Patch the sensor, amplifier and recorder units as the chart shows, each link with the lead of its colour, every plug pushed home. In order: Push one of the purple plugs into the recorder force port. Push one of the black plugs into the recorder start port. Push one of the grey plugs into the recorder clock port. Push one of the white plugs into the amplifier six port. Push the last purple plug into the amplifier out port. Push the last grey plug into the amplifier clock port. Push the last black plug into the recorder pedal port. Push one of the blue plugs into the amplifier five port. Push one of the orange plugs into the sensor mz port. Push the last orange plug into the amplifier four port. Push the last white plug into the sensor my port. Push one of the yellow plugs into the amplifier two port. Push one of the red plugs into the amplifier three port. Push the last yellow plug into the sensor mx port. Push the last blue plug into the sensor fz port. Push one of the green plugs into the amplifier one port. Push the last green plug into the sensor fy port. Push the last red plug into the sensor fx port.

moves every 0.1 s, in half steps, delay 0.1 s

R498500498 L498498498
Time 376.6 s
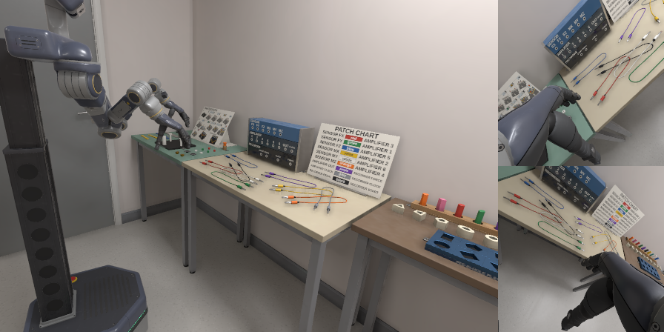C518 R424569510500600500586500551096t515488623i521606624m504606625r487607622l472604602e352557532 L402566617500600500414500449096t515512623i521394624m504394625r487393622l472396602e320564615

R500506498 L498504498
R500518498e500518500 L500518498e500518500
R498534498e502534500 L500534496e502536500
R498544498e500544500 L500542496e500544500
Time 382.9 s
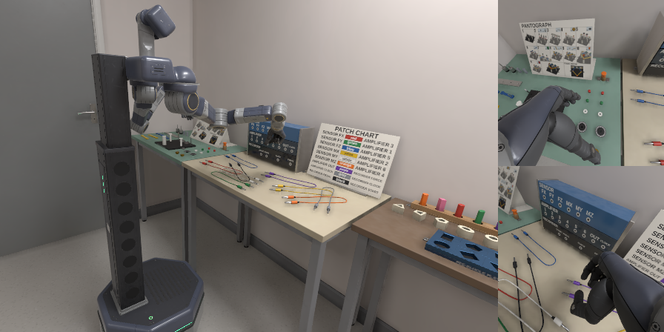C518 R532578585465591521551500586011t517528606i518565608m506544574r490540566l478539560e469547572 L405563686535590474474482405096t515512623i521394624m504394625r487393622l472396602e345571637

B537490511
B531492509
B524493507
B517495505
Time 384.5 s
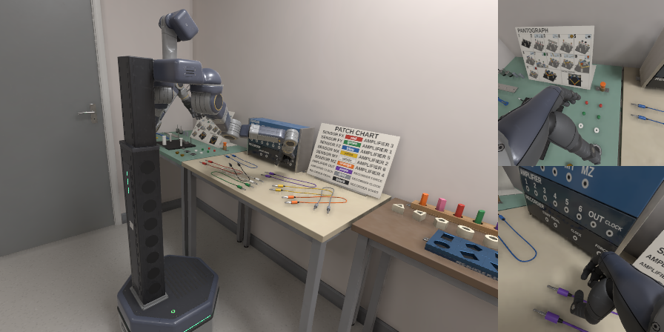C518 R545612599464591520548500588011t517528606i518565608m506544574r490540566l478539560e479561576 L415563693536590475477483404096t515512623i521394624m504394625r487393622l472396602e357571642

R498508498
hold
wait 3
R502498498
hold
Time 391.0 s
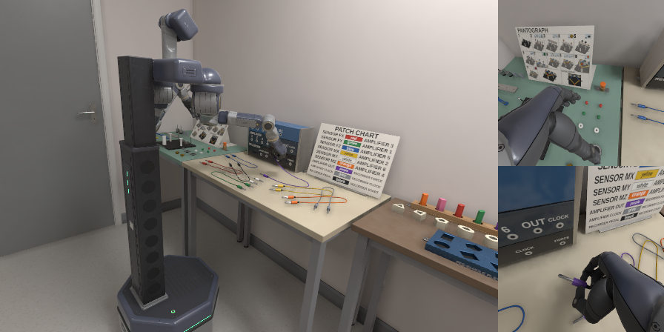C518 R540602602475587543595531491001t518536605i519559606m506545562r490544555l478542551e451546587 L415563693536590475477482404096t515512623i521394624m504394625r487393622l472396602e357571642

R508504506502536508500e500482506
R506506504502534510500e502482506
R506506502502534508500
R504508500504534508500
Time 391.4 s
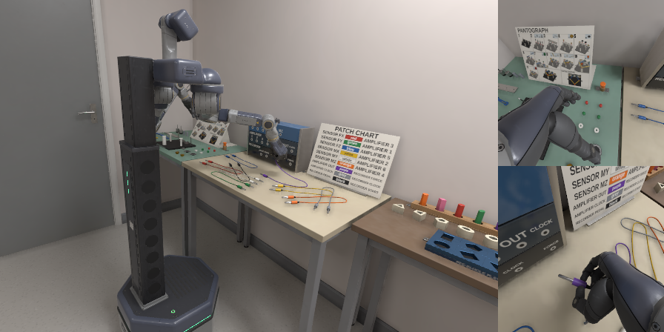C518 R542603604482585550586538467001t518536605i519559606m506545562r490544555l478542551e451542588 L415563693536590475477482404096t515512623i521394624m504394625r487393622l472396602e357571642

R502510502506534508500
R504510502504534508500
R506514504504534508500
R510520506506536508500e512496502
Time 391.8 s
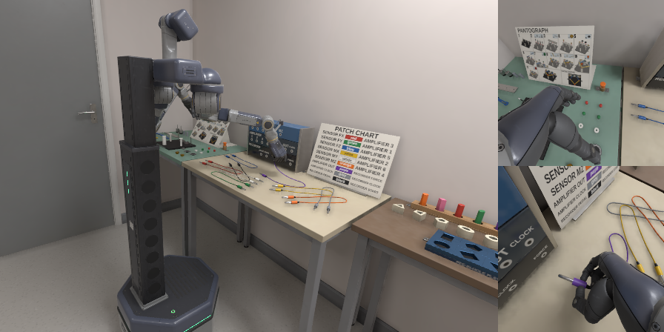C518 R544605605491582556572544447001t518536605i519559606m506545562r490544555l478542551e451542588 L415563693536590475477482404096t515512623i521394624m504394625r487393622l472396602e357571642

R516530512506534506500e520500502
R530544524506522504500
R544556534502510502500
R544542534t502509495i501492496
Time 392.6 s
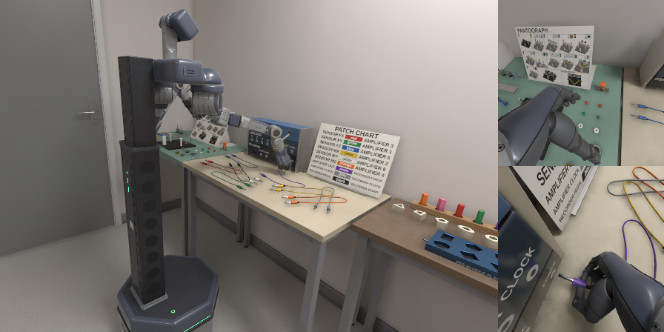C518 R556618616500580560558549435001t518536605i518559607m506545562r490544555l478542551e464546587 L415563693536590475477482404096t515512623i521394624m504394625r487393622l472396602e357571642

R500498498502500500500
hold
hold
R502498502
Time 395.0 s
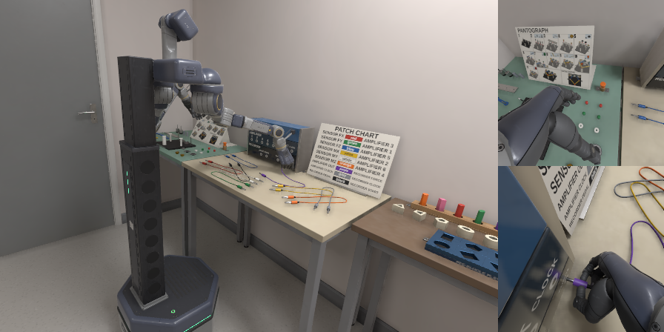C518 R561617620503578563558550435000t517537605i519559607m506545562r490544555l478542551e468547586 L415563693536590475477483404096t515512623i521394624m504394625r487393622l472396602e357571642

R508496506504504496500e504496500
R510496506504504496500t503520488e506498500
R512498508504502496500
R516498512
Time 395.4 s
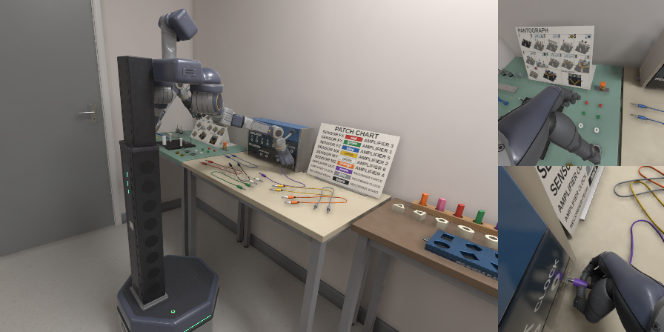C518 R562617621507576564558550435000t516537605i518559607m506545562r490544555l478542551e468547586 L415563693536590475477483404096t515512623i521394624m504394625r487393622l472396602e357571642

R518498514502500496500
R522496516
R524496518
R524498518
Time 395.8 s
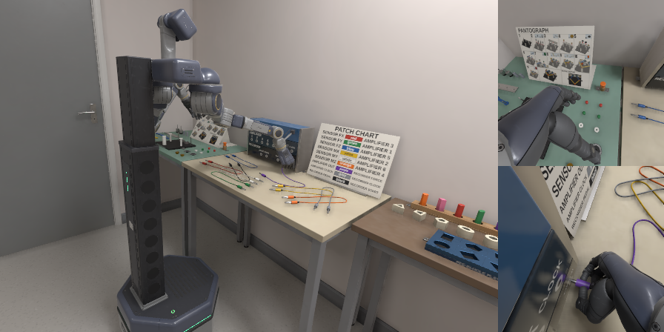C518 R563617623508576565558549435000t513537604i518560607m506545562r490544555l478542551e471547585 L415563693536590475477483404096t515512623i521394624m504394625r487393622l472396602e357571642

R520498514
hold
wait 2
R516496512
R518496514
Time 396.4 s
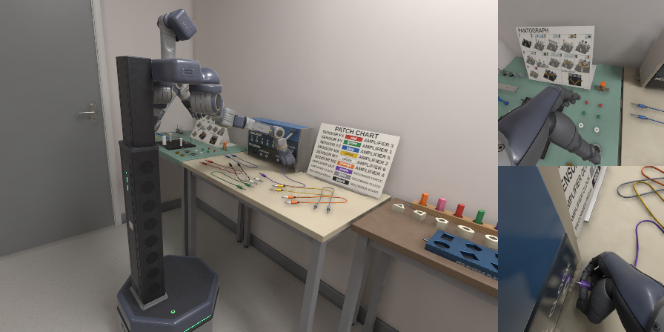C518 R564617623508576565558549435000t512537604i518559607m506545562r490544555l478542551e471548585 L415563693536590475477483404096t515512623i521394624m504394625r487393622l472396602e357571642

R520498514
R516498512
R512496508
hold
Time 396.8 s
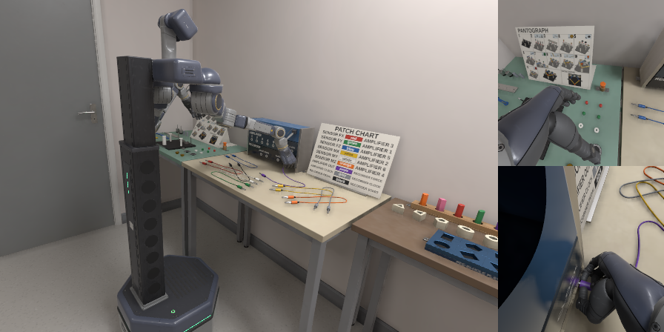C518 R565617625508576565558549435000t513537604i518559607m506545562r490544555l478542551e473548585 L415563693536590475477483404096t515512623i521394624m504394625r487393622l472396602e357571642

hold
R510496504m500500501l500499500
R506496502t506513494i503486492m500500503r500498502l500499502
Rt505501500i501497498m500498507r500499503l500499503
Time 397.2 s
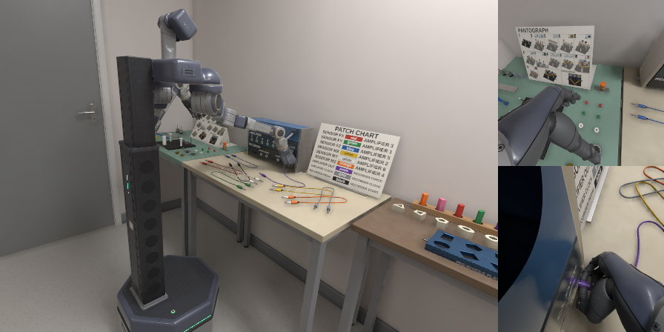C518 R565617625508576565558549435000t513537604i518559607m506545563r490543556l478542551e472548585 L415563693536590475477483404096t515512623i521394624m504394625r487393622l472396602e357571642

R502498498t504492502i499505500m500500508r500498509l501498507
R492498490502500500500t504491503i499507501m500500506r500499505l501499504
R480500478t502491502i499507501m500501505
R470502472t501497500i500503500m500500504r500500502l500500502
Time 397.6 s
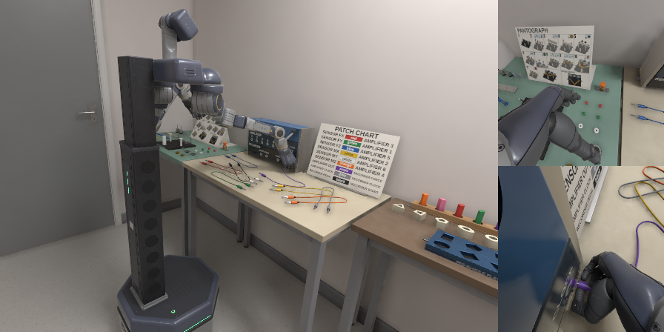C518 R564617623508575565558550435012t518528607i517566608m506544571r490541563l479540556e469548586 L416563694536590475477482404096t515512623i521394624m504394625r487393622l472396602e357571642

R472502472e470496504
R484500482t499501500i500499500
Rr500500502l500500501
R500500496r500499501
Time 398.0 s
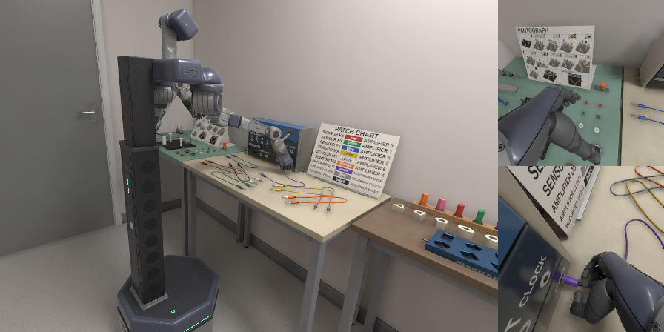C518 R560617619508575565558550436012t517528607i517566608m506544574r490541565l478540559e465547586 L415563693536590475477483404096t515512623i521394624m504394625r487393622l472396602e357571642

Rr500499501l501499501
hold
R500498498500502500500
R506498504
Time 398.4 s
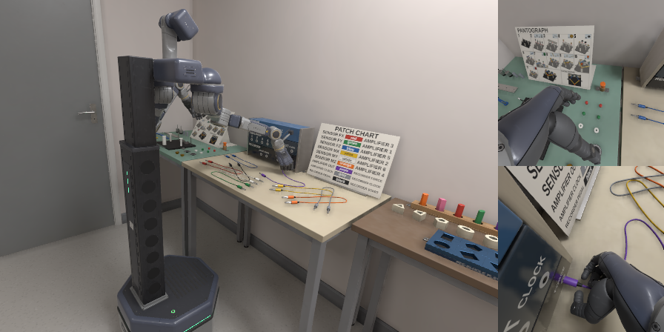C518 R560617619509575565558550435012t517528607i517566608m506544574r490540566l479539560e465547586 L415563693536590475477482404096t515512623i521394624m504394625r487393622l472396602e357571642

R512500508
R516502510
R514502510
R508500504
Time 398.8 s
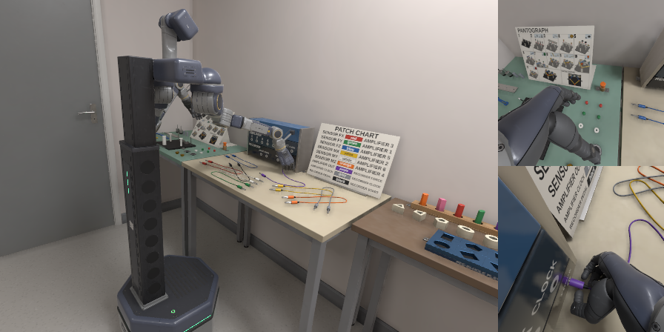C518 R563618622509575565557550435012t517528607i517566608m506544574r490540566l479539560e468547586 L415563693536590475477482404096t515512623i521394624m504394625r487393622l472396602e357571642

hold
hold
Rt500504500i500496500
Rt500505500i500495500
Ri501495500
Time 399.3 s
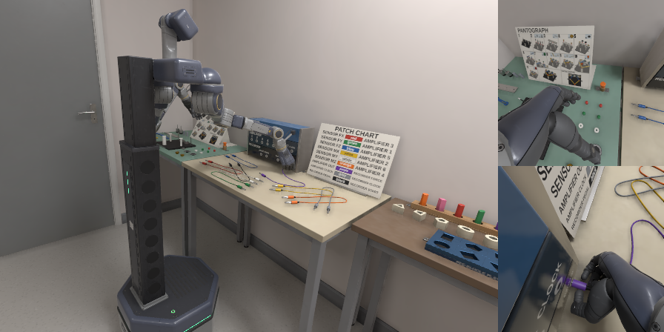C518 R563618622509575565557550435008t517531607i518563608m506544574r490540566l479539560e469547586 L415563693536590475477482404096t515512623i521394624m504394625r487393622l472396602e357571642

Rt501500500i501495500
Rt501497499i501495500
Rt500497499i500495500
Ri501495500
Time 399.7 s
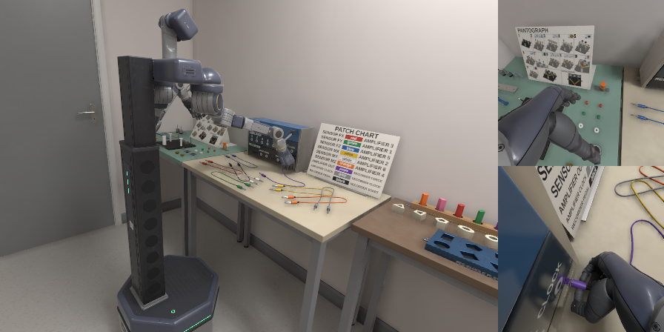C518 R563618622509575565557550435007t518529606i518557608m506544574r490540566l479539560e469547586 L415563693536590475477482404096t515512623i521394624m504394625r487393622l472396602e357571642

Rt500509497i501493496m500500499r500500499l500500499
Rt502518492i503486490m500500497r500500497l500500497
Rt503524488i504481485
Rm500500497r500500497l501501497
Rm500500497r500500497l501501497
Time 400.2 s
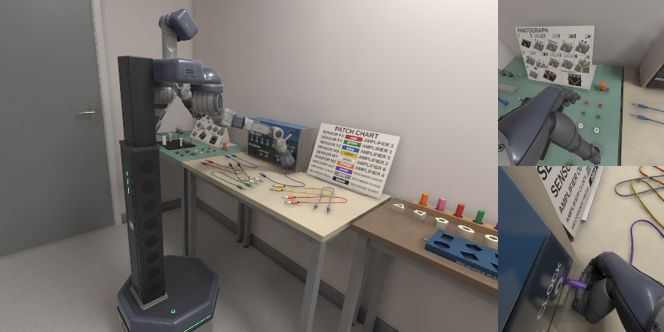C518 R563618622509575565557550435001t518534606i519556608m506544571r490540563l479539557e469547586 L415563693536590475477482404096t515512623i521394624m504394625r487393622l472396602e357571642

Rt503521488i505480486m500500497
Rt503521487m500500497r500500497l500500498
hold
Rt503522487i505479485m500500497r500501497l500500498
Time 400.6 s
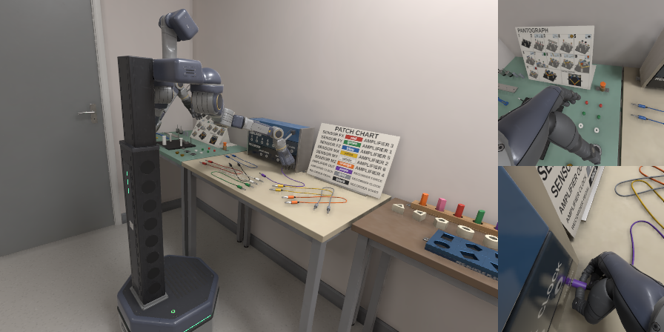C518 R563618622509575565557550435001t518534606i519556608m506544567r490540560l479540554e469547586 L415563693536590475477482404096t515512623i521394624m504394625r487393622l472396602e357571642

hold
Rm500500497r500501498l500501498
hold
hold
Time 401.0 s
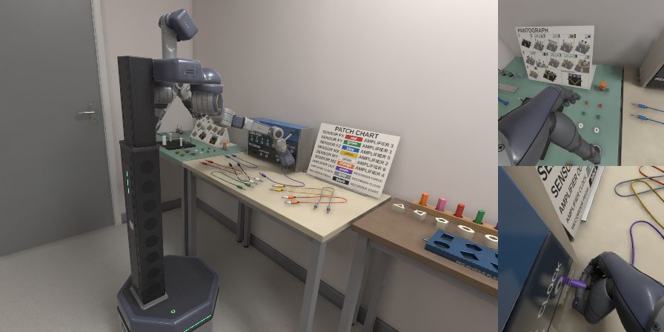C518 R563618622509575565557550435001t518534606i519556608m507544564r490541557l478540552e469547586 L415563693536590475477482404096t515512623i521394624m504394625r487393622l472396602e357571642

Rm500501499r500501499l500501499
R500498496
hold
Rr499502499
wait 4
R500498496
hold
hold
R502498498
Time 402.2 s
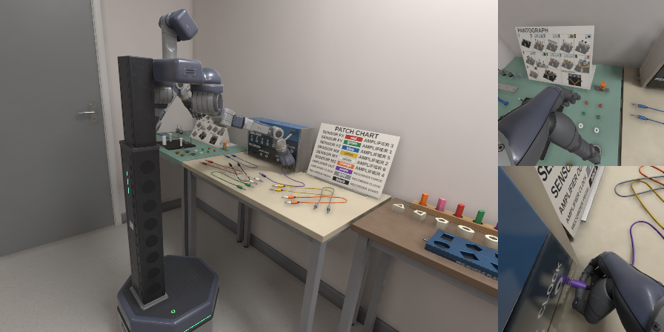C518 R563618622509575565557550435001t517534606i519556608m507545563r490543556l478542551e469547586 L415563693536590475477482404096t515512623i521394624m504394625r487393622l472396602e357571642

R504498500
R508498504
R512498508
R516498512
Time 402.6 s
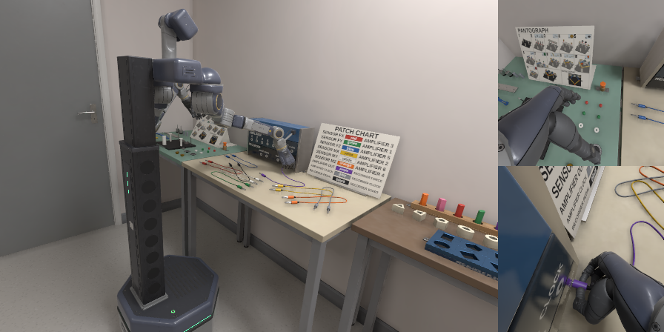C518 R564618622509576565557550435001t516534606i518556608m507545563r490543556l478542551e470548585 L415563693536590475477483404096t515512623i521394624m504394625r487393622l472396602e357571642

R518498514
hold
hold
R508498504t505521487
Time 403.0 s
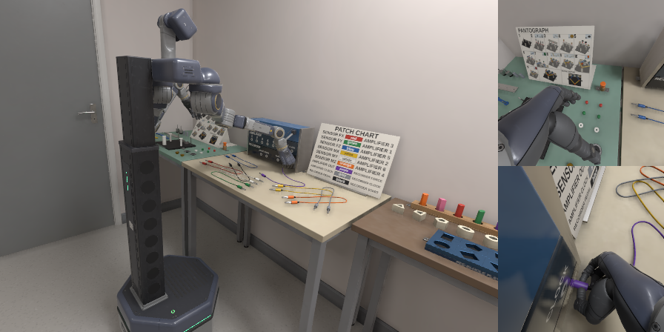C518 R564618623509576565557550434001t515535606i518556608m507545563r490543556l478542551e471548585 L415563693536590475477483404096t515512623i521394624m504394625r487393622l472396602e357571642

R504498500t504515492i503485490m500499502r500499502l500499501
R502498500t503504498i501498497m500499506r500498506l501498505
R502492498t502495501i499508499m500499510r500499506l501497506
R494474492t502493502i498509500m500499509r500499504l501499505
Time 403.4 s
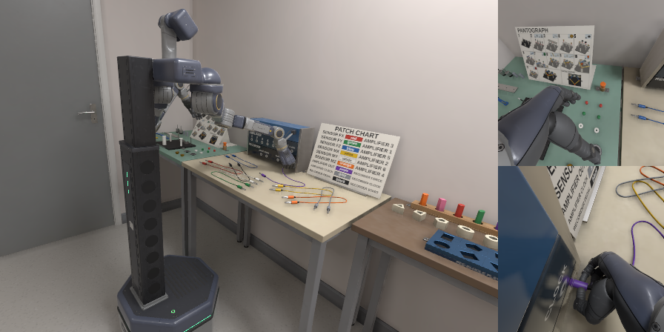C518 R564617623509575565557549435003t516534606i519559608m507544569r490541561l479539555e470548585 L415563693536590475477482404096t515512623i521394624m504394625r487393622l472396602e357571642

R480452482500498500500t501493502i498509500r500500502e470472514
R456438472498494500500t500497500i499504500r500500502l500500502e448462518
R436434470496486496500t500500499i500501500r500500502
R418452482490472492500i500499500r500500502l500500502
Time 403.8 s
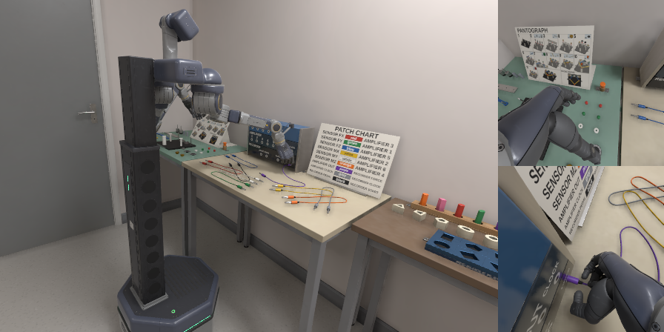C518 R556605618507576564561548437012t517528607i517567608m507543574r490541564l478539558e458541589 L415563693536590475477482404096t515512623i521394624m504394625r487393622l472396602e357571642

R406474497484458488500
R404488507484452486500i500499500r500499501
R408494511486450484500r500499501e412512477
R410496515486450482500e418514470
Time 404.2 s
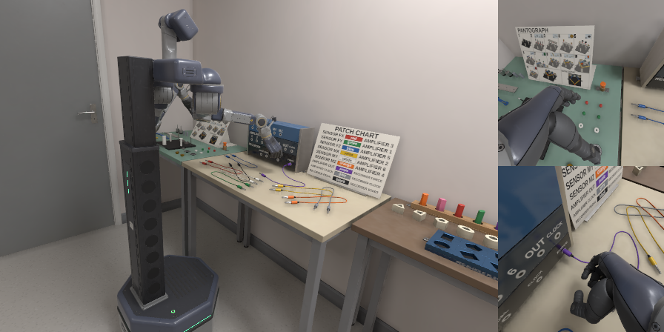C518 R534601619495583555584533458011t517528606i517566608m507543574r490541565l478539559e437543585 L415563693536590475477482404096t515512623i521394624m504394625r487393622l472396602e357571642

R410500517488452482500r500500501e420522462
R412502517490452480500r500500501e424528454
R412504517492452480500
R412510517494454480500
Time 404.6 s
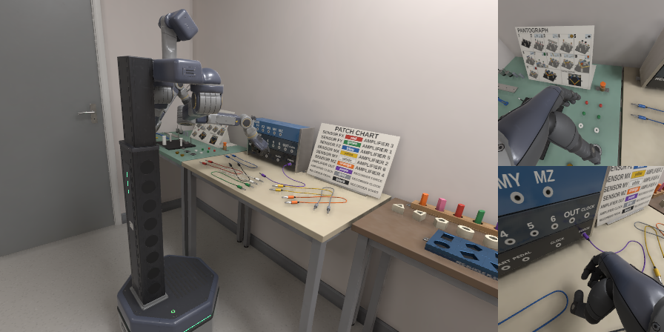C518 R514602623489589545598516491011t517528606i517566608m507543574r490540566l478539559e420549575 L415563693536590475477482404096t515512623i521394624m504394625r487393622l472396602e357571642

R412516517496454480500
R416524517500456480500
R426534514500462482500
R452542514500476490500
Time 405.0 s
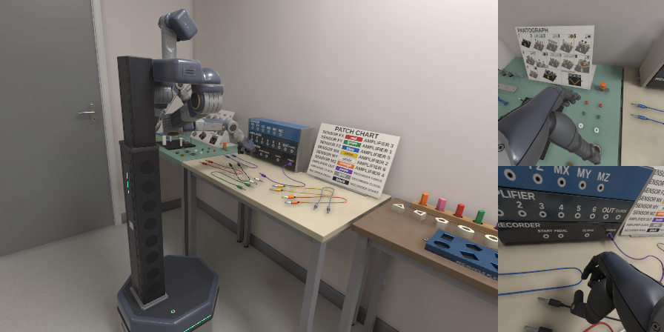C518 R496608626490592539597501523011t517528606i517566608m507543574r490540566l478539559e409559559 L415563693536590475477482404096t515512623i521394624m504394625r487393622l472396602e357571642

R478544512502490498500
R494528506
R498508500500500500500
hold
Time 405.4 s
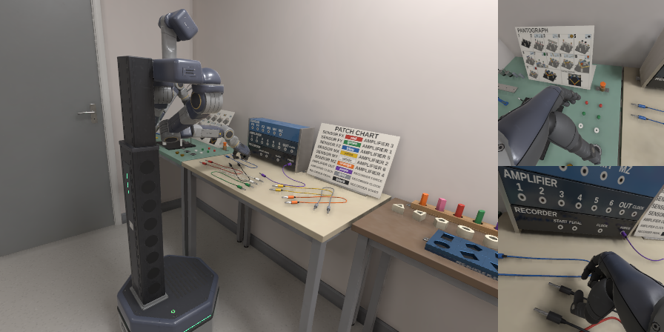C518 R493614629489592539596500527011t517528606i517566608m507543574r490540566l478539559e409563556 L415563693536590475477482404096t515512623i521394624m504394625r487393622l472396602e357571642

hold
R498518506e504500506
R496538514502498500500e510506506
R496546520e512510506
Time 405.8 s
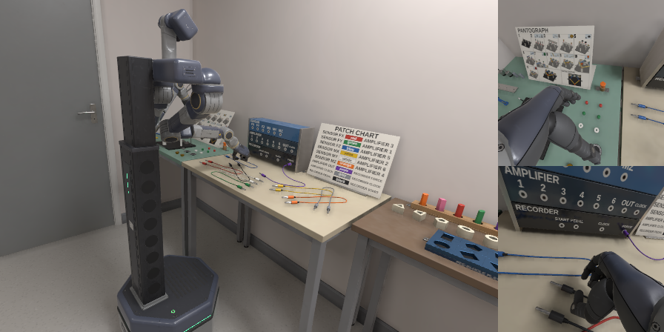C518 R492618630489591539596500528011t517528606i517566608m507543574r490540566l478539559e410563556 L415563693536590475477483404096t515512623i521394624m504394625r487393622l472396602e357571642

R494546522t500501500
R494540514t500504499i500496499m500500499r500500499
R498528506t500502500i500498500m500501500r500499500
R498514500t501505498i501495498m500500499r500500499l501500499
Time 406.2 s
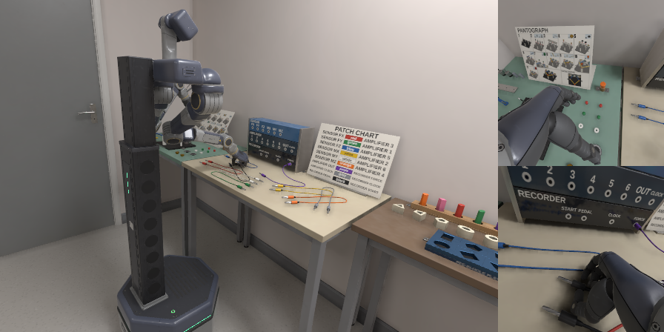C518 R491627634489591540596499528007t518531606i518564607m507543574r490540566l478539559e412565557 L415563693536590475477482404096t515512623i521394624m504394625r487393622l472396602e357571642

Rt501509497i502491496m500500497r500500497l501500497
Rt500507498i501493497
R502502498t500508497i501493497m500500497r500500497
Rt501514493i502487493m500500497r500500497l500500498
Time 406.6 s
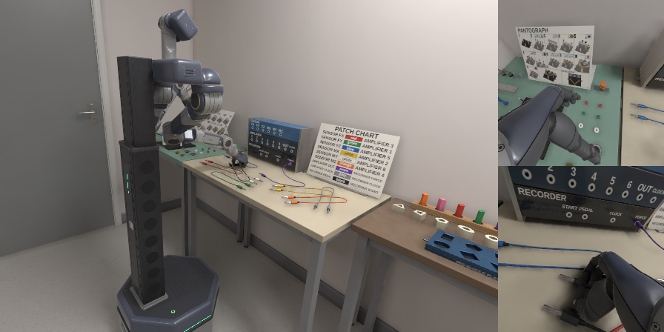C518 R491627634489591540596499528001t518535604i518559605m507543571r490540563l479539556e412565557 L415563693536590475477482404096t515512623i521394624m504394625r487393622l472396602e357571642

Rt502517491i503485491m500500497l501501498
Rt502518491i504483491m500500497r500500497l501501498
Rt502518490i504482490m500500497r500501497l500501498
Rm500500497l500500498
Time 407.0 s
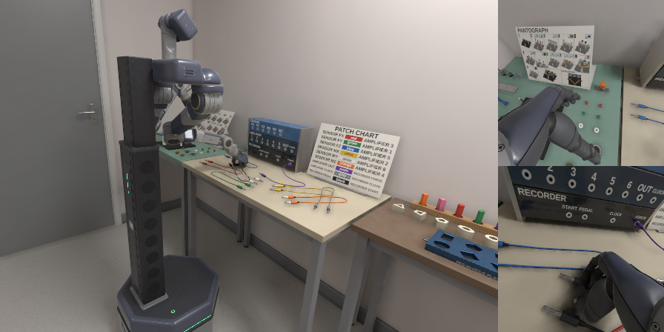C518 R491627635489591540596499528000t518537604i518559606m507543567r490540559l479540554e412565557 L415563693536590475477482404096t515512623i521394624m504394625r487393622l472396602e357571642

Rm500500497r500501497l500500498
R500498496
R500482496
R500458498m500501499r500501499l500501499
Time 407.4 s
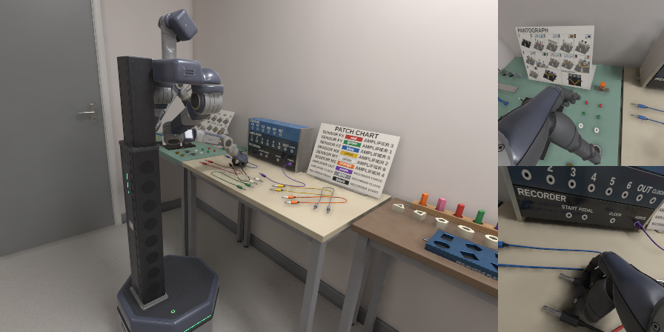C518 R491626634489591539596499528000t518537605i518559607m507543564r490541557l479540552e412565557 L415563693536590475477482404096t515512623i521394624m504394625r487393622l472396602e357571642

R496428498500502502500t502514492i503485492m500501499
R492412498500506502500t501510494i502489494m500501498r500501498l500501499
R480424500498516508500t501508496i502491496m500501498r499501499l500501499
R470446502496526512500t501510494i502489494m500501499
